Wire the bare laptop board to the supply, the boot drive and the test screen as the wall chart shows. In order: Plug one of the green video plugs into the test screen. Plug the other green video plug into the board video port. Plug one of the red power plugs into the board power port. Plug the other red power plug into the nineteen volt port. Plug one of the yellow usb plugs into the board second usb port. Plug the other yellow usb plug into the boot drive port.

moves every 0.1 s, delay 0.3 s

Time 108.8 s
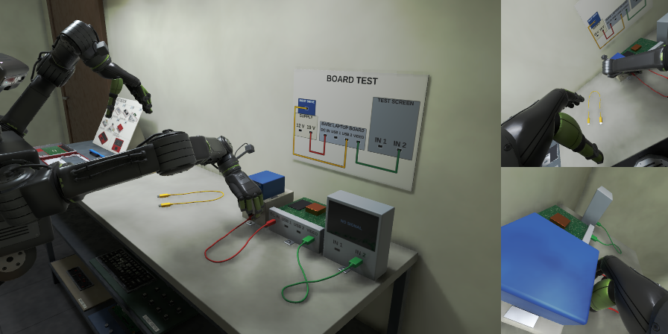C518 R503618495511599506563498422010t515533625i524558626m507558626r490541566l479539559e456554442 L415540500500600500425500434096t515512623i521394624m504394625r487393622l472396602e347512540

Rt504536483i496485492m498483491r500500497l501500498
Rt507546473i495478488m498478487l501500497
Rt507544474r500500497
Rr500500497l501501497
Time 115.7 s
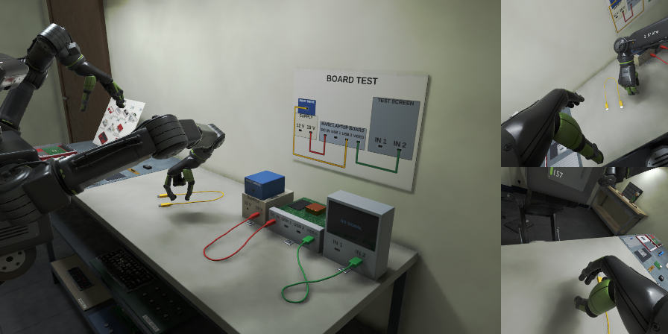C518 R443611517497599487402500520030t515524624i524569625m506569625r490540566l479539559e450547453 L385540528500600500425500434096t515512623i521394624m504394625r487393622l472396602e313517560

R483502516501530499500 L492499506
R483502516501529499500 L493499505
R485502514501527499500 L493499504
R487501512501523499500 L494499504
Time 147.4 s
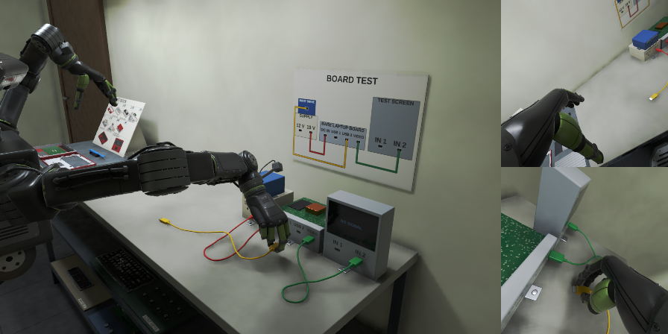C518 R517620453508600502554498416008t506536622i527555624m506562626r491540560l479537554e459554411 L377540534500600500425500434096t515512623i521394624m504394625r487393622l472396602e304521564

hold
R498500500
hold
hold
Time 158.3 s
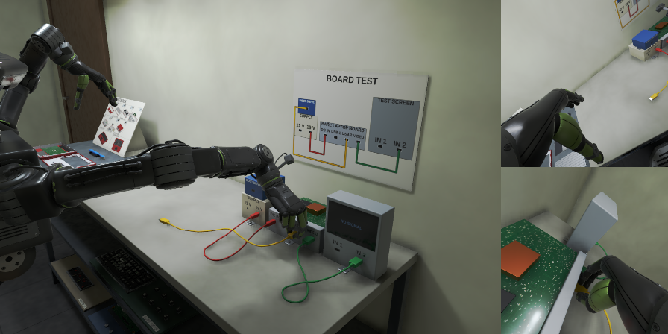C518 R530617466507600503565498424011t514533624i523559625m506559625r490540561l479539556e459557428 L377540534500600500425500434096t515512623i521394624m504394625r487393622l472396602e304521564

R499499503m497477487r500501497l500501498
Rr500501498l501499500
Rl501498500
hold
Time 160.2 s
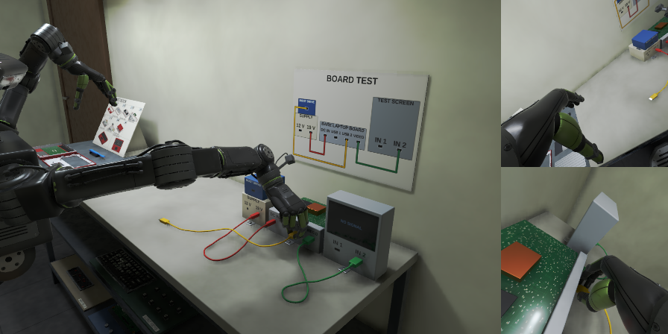C518 R531617467507600503564497423010t512534624i526558625m505560625r490541558l479538554e459558430 L377539534500600500425500434096t515512623i521394624m504394625r487393622l472396602e304521564

R502500514
R502500515
R502500515
hold
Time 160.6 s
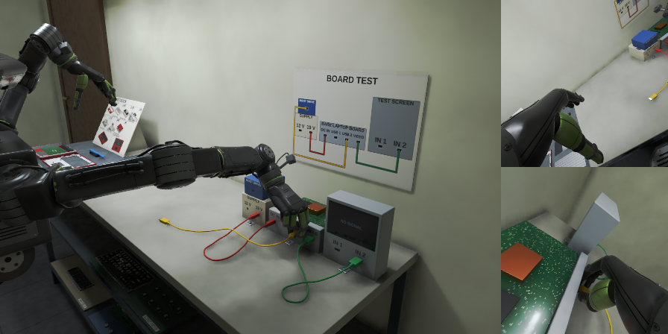C518 R531617467507600502564497423010t510535624i525558625m504561625r490541558l479538554e459558432 L377539533500600500425500434096t515512623i521394624m504394625r487393622l472396602e304521564

R501500510
R500499505
R499499500
R498498497i496484494
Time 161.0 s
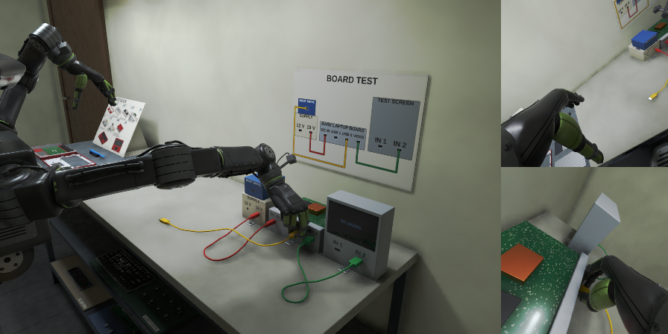C518 R532617468507600502563497422010t511535624i525559625m504561625r490541558l479538554e459559433 L377539533500600500425500434096t515512623i521394624m504394625r487393622l472396602e304521564

R498498498
hold
hold
hold
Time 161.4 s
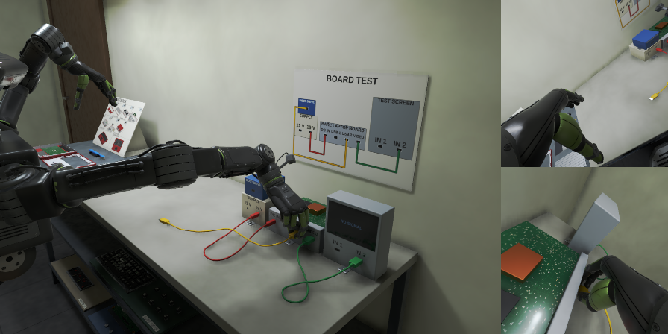C518 R531617467508600503564498424010t512535624i526559626m505561625r490541558l479538554e460557430 L377540534500600500425500433096t515512623i521394624m504394625r487393622l472396602e304521564

Rt504525490i498491497m500487494
Rt499500500i500499500m500499500
Rt500498500i500502500m500502500
Rt500497500i500504500m500504500
R499499498t501493499i500508499m500508499r500500502l500500501
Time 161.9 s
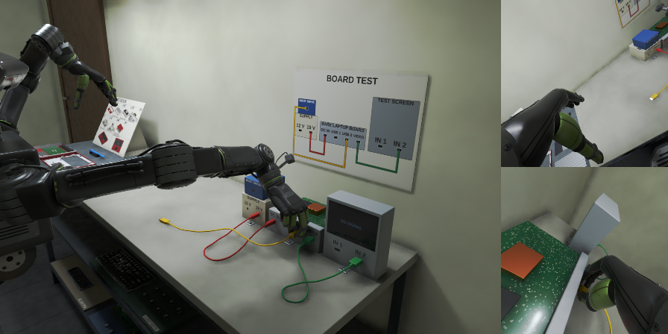C518 R531617467508600504565498424010t513535624i525560626m505561625r490541558l479538554e460557429 L377540534500600500425500433096t515512623i521394624m504394625r487393622l472396602e304521564

Rt501493499i499506499m501507499r500500503l500500502
Rt502495500i499503500m501501500r500500504l500501504
Rt501500500i499500500r499500504
Rm501498501l500501503
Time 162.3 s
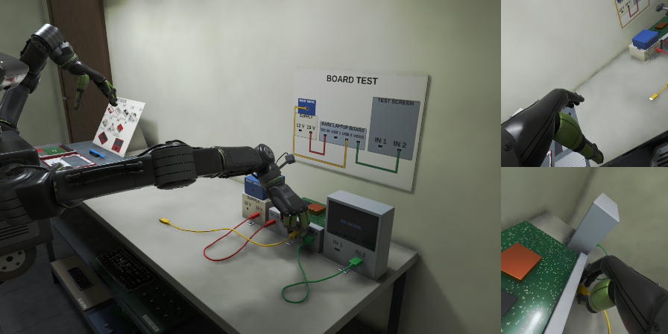C518 R531617466508600503565498424020t513530624i525564626m505565625r490541558l479538554e460557428 L377540534500600500425500434096t515512623i521394624m504394625r487393622l472396602e304521564

Rr500500502
R498499499r500500502
R496498498500499500500l500500501
R496498498r500499501
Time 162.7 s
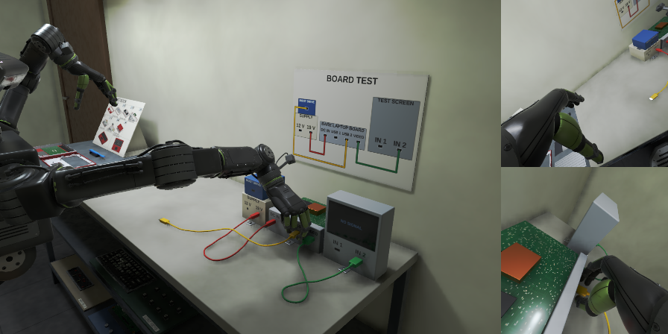C518 R531617466508600503565498424025t515527624i524567625m506567626r490541563l479539559e460557428 L377540534500600500425500434096t515512623i521394624m504394625r487393622l472396602e304521564

Rr500499501
hold
hold
R499499502501497499500t500504500i500495500m500494499
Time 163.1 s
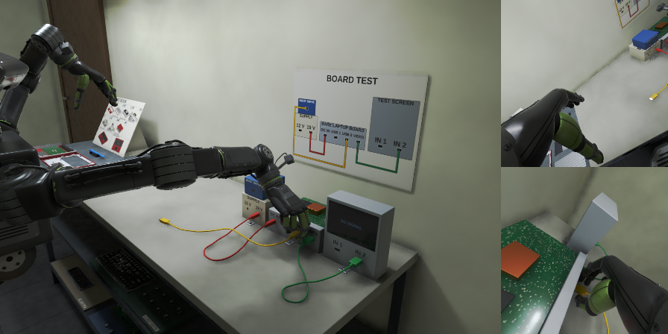C518 R531617466507600503566498425025t515527624i524567625m506566626r490541565l479539560e460557427 L377540534500600500425500434096t515512623i521394624m504394625r487393622l472396602e304521564

R499499503501496499500
R499498502i500495500m500494500
R499498501500499500500t500503500i500494500m500495500
Rt500503500m500501500
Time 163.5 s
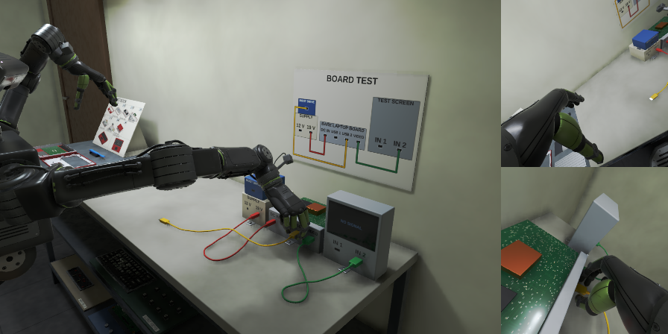C518 R531617467508600504568498426020t515529624i524564626m506564625r490540566l478539560e460557426 L377540534500600500425500434096t515512623i521394624m504394625r487393622l472396602e304521564

Rt501500500i499499499m500499499
Rt502516495i498492497m499491496r500500499l500500499
Rt504532486i497483493m499483492r500500497l501500497
Rt506543476i496477489m499478488
Rt506541477r500500497
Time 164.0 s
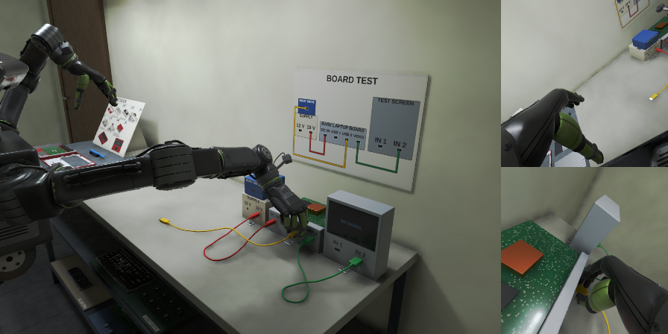C518 R531617467508600504569498427015t515531624i524560626m506561625r490540566l478539560e460557426 L377540534500600500425500434096t515512623i521394624m504394625r487393622l472396602e304521564

Rt506541477i495477490r500500497l501500497
hold
Rt506541477r500500497
Ri494477489r500501497l500500498
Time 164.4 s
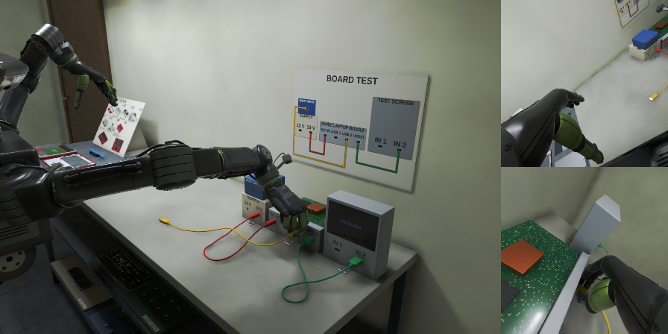C518 R531617467508600504569498427010t515533623i523559625m504558624r490540563l479539557e460557426 L377540534500600500425500434096t515512623i521394624m504394625r487393622l472396602e304521564

Rl501499500
hold
hold
hold
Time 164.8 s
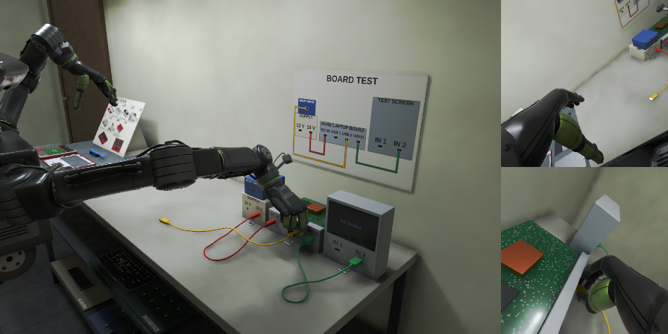C518 R531617467508600504569498427010t515533624i525559625m504558625r490540559l479539554e460557426 L377540534500600500425500434096t515512623i521394624m504394625r487393622l472396602e304521564

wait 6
R500499502
R501499504
R501500507
R501500509
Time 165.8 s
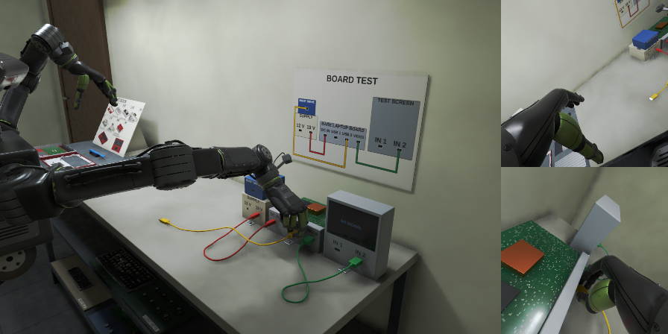C518 R531617467508600504569498427010t514533624i523559625m504558624r490541558l480538554e460557427 L377540534500600500425500434096t515512623i521394624m504394625r487393622l472396602e304521564

R501500511
R501500512
R501500513
R501501513501498500500
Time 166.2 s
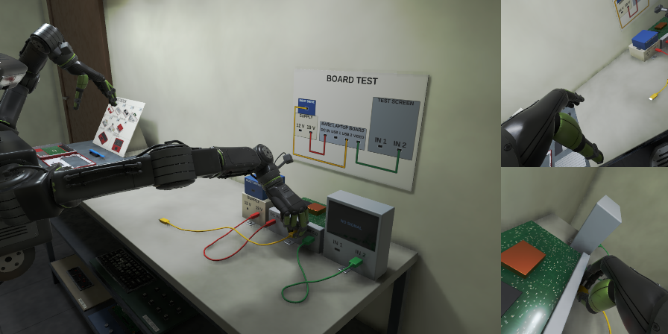C518 R531617468508600504568497427010t513534623i523559625m503559625r490541558l480538554e459557429 L377539534500600500425500434096t515512623i521394624m504394625r487393622l472396602e304521564

R501501513
R501501512
R500500508
R499500503
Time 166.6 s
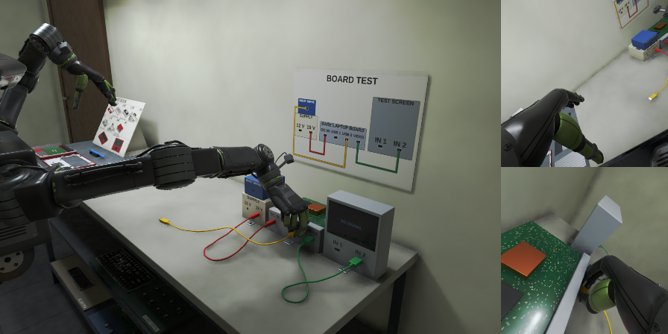C518 R532617468508600503567497426010t512534623i522560625m503559625r490541558l480538554e459558431 L377539533500600500425500434096t515512623i521394624m504394625r487393622l472396602e305521564

R498499499
R497499496
R497499496
hold
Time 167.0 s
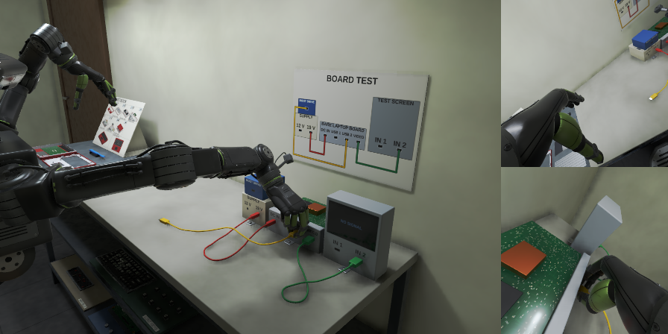C518 R531617468508600504568497427010t513534623i523560625m503559625r490541558l480538554e459558429 L377540534500600500425500433096t515512623i521394624m504394625r487393622l472396602e304521564

hold
R499498500t505532485i497482493m501484492l500499500
R500499501t501512496i499494498m500494498l499500500
Rt500499500i500501500m500501500l500501500
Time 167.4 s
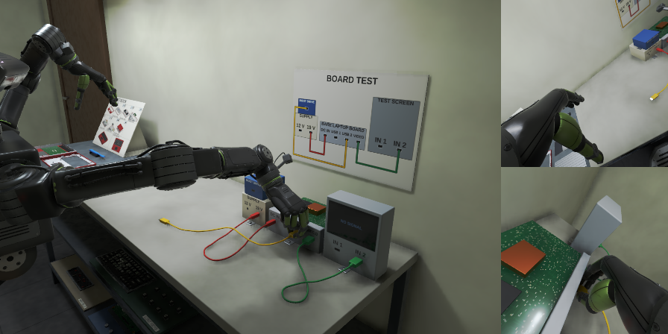C518 R531617467508600505569498428010t514534623i523559625m504559625r490541558l480538554e460557426 L377540535500600500425500433096t515512623i521394624m504394625r487393622l472396602e304521564

R499497499t500497500i501503500m500503500l501501500
R496490497t500496500i500505500m500505500l501500500e498491497
R492480494t500492500i500510500m501511500r500499504l500500502
R484473488t501493500i500507500m502508500l500500503
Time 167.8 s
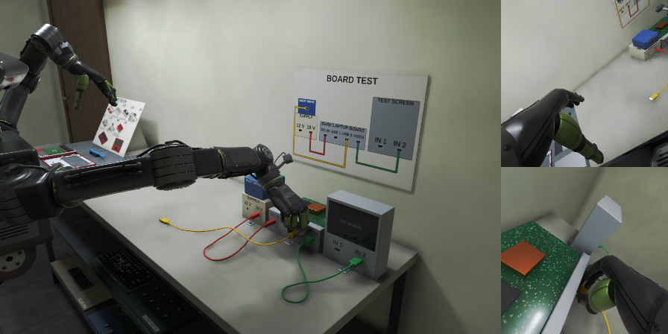C518 R531617467508600504569498428014t514531624i523561626m503560625r490541558l479538554e460557427 L377540534500600500425500434096t515512623i521394624m504394625r487393622l472396602e304521564

R474473485500499500500t501496501i501504500
R461481494500491500500m502500500r500500502
R450491507500482500500m501500500r500500502l500500502
R445499517500476500500
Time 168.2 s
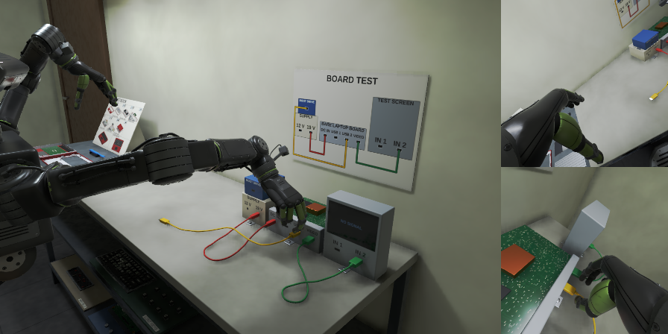C518 R527609464508600505569498428030t515524624i523569626m505569625r490540562l479538556e459552421 L377540534500600500425500434096t515512623i521394624m504394625r487393622l472396602e304521564

R445503523501473501500r500500502
R446505525501471501500r500500502l500501501
R445505525500471501500
R445505524500471501500e498499492
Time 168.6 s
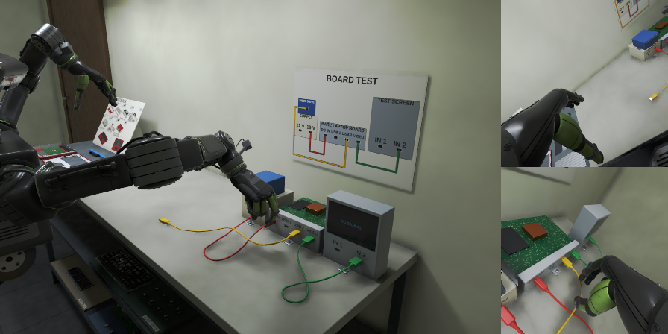C518 R506606467507600507586498450030t515524625i524569626m506569625r490540564l479538558e456548406 L377540534500600500425500434096t515512623i521394624m504394625r487393622l472396602e304521564

R445504524501471501500e498498496
R445504524501471501500r500500501e499498499
R446505524501471501500
R446505525501471501500
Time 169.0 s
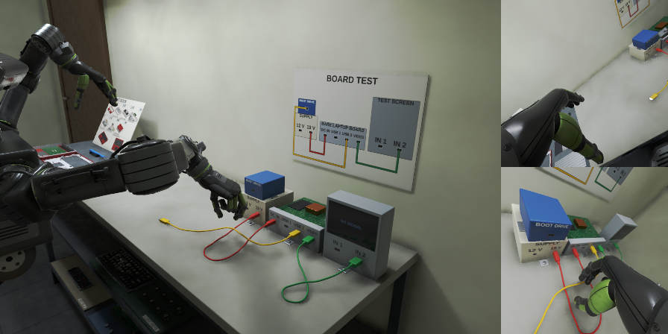C518 R483609478503600510600498490030t515524625i524569626m506569625r490540565l479539559e455548401 L377540534500600500425500434096t515512623i521394624m504394625r487393622l472396602e304521564

R446505525500471502500
R447504524500472502500e502495517
R448505523500473501500e503495519
R453504521501475501500e502496520
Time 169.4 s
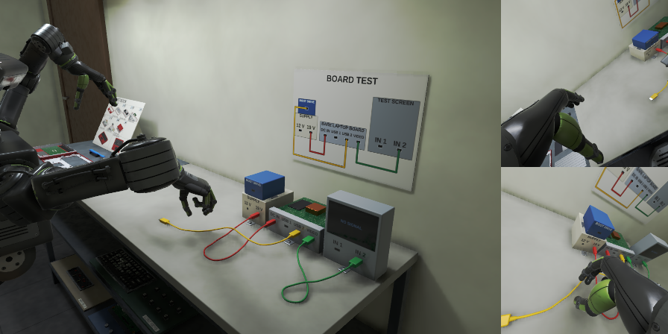C518 R459611489497599511594499533030t515524625i524569626m506569625r490540566l479539559e455548402 L377540534500600500425500434096t515512623i521394624m504394625r487393622l472396602e304521564

R461503518501479501500
R470502513500484501500
R479502509500489501500
R489500505501494501500
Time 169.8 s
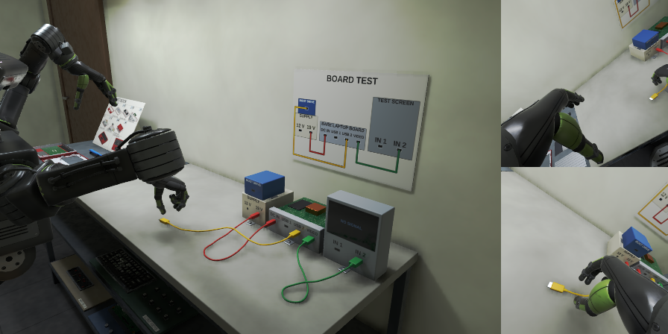C518 R438613499493599509575500566030t515524625i524569626m506569625r490540566l479539559e456546411 L377540534500600500425500434096t515512623i521394624m504394625r487393622l472396602e304521564

R496499501
hold
hold
hold
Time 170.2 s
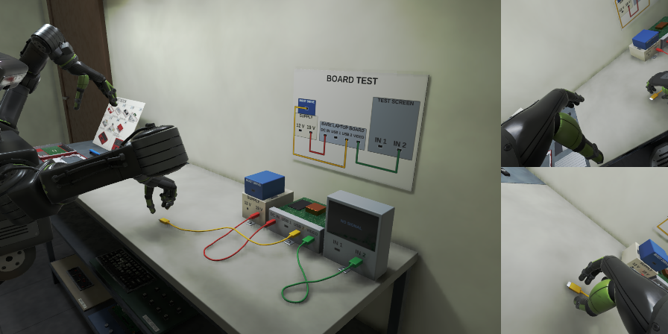C518 R431614503491599508565500576030t515524625i524569626m506569625r490540566l479539559e457545416 L377540534500600500425500434096t515512623i521394624m504394625r487393622l472396602e304521564

hold
hold
R500500499
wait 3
R501503502499500499500
